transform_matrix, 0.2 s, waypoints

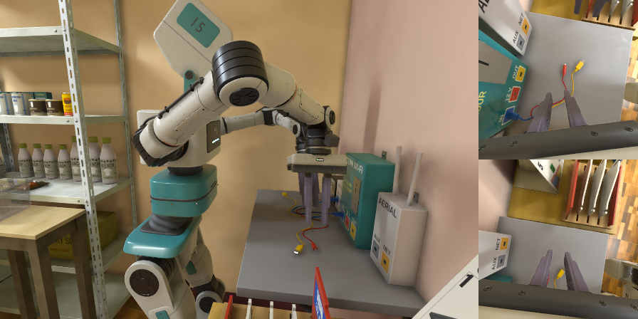R 460 -220 146, 0 -22 -98, -100 1 0, 28. L 481 -26 109, 11 -30 -95, -94 -35 1, 28. Base. Camera 332 -804 416, -12 97 -20, 99 12 1
right matrix: -0.006 -1.000 0.002 0.460 -0.975 0.005 -0.220 -0.220 0.220 -0.003 -0.975 0.146; gripper: 0.028
left matrix: 0.329 -0.938 0.106 0.481 -0.888 -0.346 -0.303 -0.026 0.321 0.005 -0.947 0.109; gripper: 0.028
base: 0.000 0.000 0.000

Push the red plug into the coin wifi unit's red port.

right matrix: -0.166 -0.986 -0.035 0.449 -0.964 0.170 -0.204 -0.248 0.207 0.000 -0.978 0.151
left matrix: 0.186 -0.980 0.071 0.481 -0.914 -0.199 -0.353 -0.077 0.360 0.001 -0.933 0.079
